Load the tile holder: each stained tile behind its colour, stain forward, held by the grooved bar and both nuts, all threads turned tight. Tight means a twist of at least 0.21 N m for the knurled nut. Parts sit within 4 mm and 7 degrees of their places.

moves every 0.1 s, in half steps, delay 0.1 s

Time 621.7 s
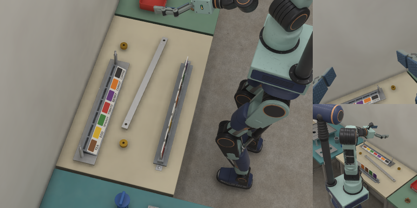C559 R512818545410529532536509593138e641756563

hold
B500501500
B500504500
B499509500
B498514500
B498518500
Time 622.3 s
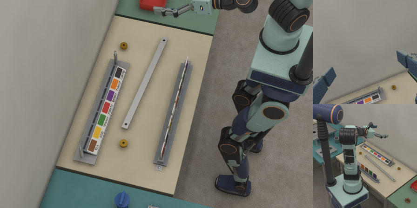C559 R512818543410529532536509593138e641756561

B498522500
B498526501
B498529501
B497531500
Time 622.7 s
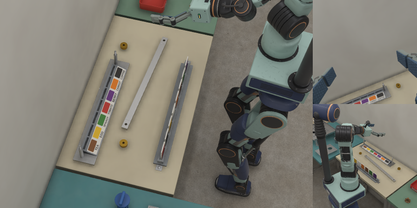C559 R510818534410529532536509593138e638756552

B497534500
B497536500
B497536500
B496537501
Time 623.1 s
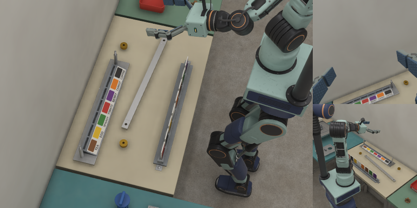C559 R506818520410529532535509593138e635756538

B496538501
B496537500
B497536500
B497535500
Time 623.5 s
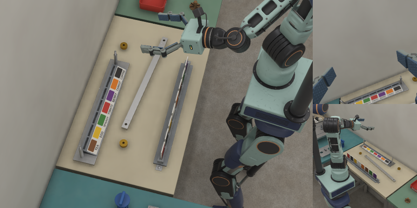C559 R502818503410529532535508593138e631756522

B497532501
B497529501
B498526500
B498524500
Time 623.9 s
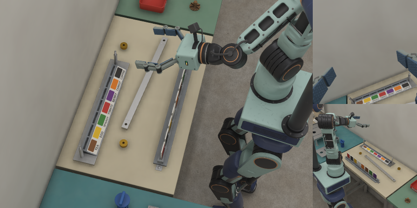C559 R499818489410529532535509593138e627756508

B498520500
B498516500
B499511500
B500507500
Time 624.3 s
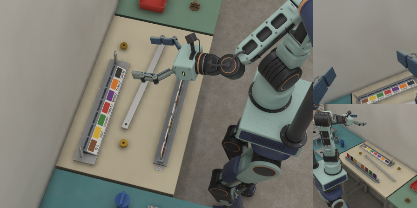C559 R496818481410529532535508593138e625756500

hold
hold
hold
hold
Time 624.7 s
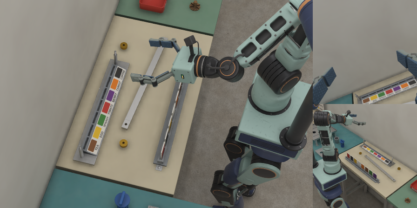C559 R496818479410529532535509593138e625756498

hold
hold
R500502509497504499500
R501508527492510498500
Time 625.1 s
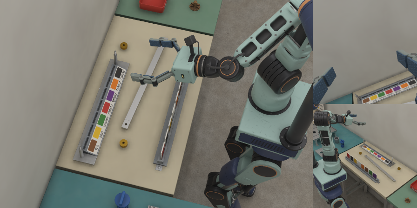C559 R496818479410529532536509593138e625756498

R505518550482520496500
R512528574475532496500e493500504
R519538595468544495500e490498506
R531550611459554493500e490498506
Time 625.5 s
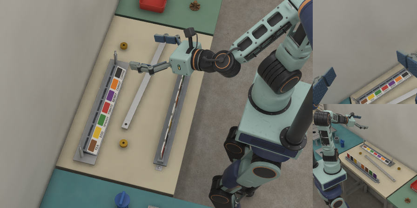C559 R498823492418537543552521583138e624756498

R548560620453564494500e491498505
R567570623449574495500e490500506
R584578616446580494500e488500507
R600582599444588495500e488498507
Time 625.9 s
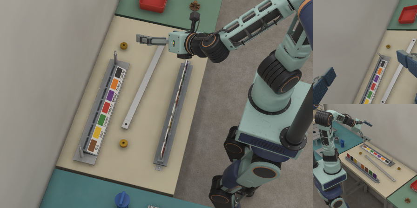C559 R509837518446559560584541535138e623756500

R614584580442596496500e488498507
R619582556441602497500e488500507
R617574528442602499500e490500506
R607562502443604498500e490500506
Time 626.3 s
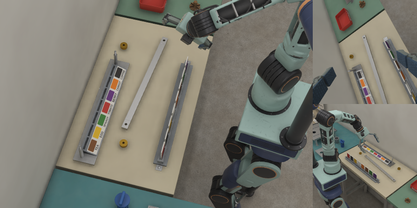C559 R534855534489586550580538454138e621756502

R595550481445606497500e490500506
R573536466446602498500e492500507
R551520457449596499500e494498506
R531506457453590499500e493498504
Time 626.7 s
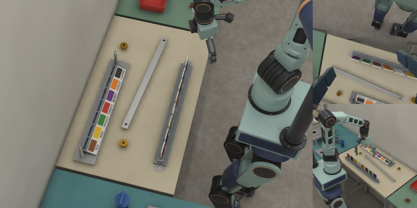C559 R552864529513599508520505402138e620756504

R511496459456584500500e493500504
R496486468459576500500e496500505
R487480477464566502500e498502504
R482478485469556502500e499502503
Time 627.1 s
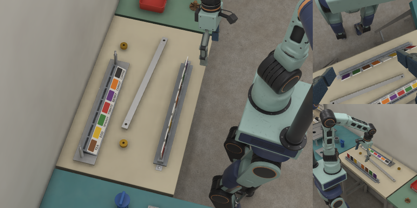C559 R554863522505595469460473412138e619756505

R482480492474546503500e499500503
R482482496479536503500
R487486501485524502500
R493492499492514502500
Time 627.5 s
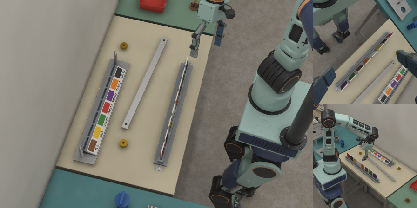C559 R550859520490588453436458436138e619756505

hold
R502500499500500500500
hold
hold
